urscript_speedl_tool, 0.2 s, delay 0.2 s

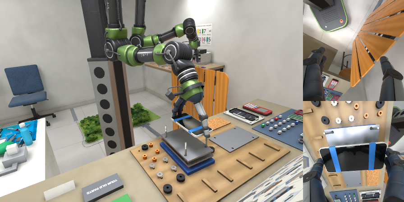R 112 301 532, 0 100 1, -44 -1 90, 126, tips 0 -81 142, 12 79 143, -12 80 143. L 269 220 1207, 1 100 0, 58 0 82, 126, tips 0 75 145, 12 -74 147, -12 -74 147. Base. Camera 429, -2 37 93, 100 7 0

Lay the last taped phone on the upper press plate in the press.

speedl(in_tool([0.047, -0.001, 0.011, 0.00, 0.00, 0.00]), a=5) # right
rq_move(0) # right
set_thumb([0.000, -0.009, -0.002]) # right
set_index([0.000, -0.006, 0.005]) # right
set_middle([0.000, 0.000, 0.000]) # right
speedl(in_tool([0.000, 0.000, 0.000, 0.00, 0.00, 0.00]), a=5) # left
rq_move(0) # left
set_thumb([0.000, 0.000, 0.000]) # left
set_index([0.000, 0.000, 0.000]) # left
set_middle([0.000, 0.000, 0.000]) # left
set_base([0.000, 0.000, 0.00])
